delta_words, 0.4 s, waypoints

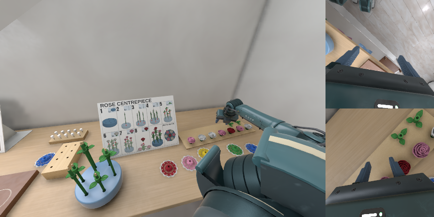R 406 451 602, 14 87 47, 95 1 -30, 52. L -453 289 -89, 0 100 0, -73 0 -68, 110. Base. Head -43 30. Camera 523, 0 50 87, 100 0 0

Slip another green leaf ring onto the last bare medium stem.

R right 96 down 30 away 59 cw 22 L right 0 B500500500 E500500
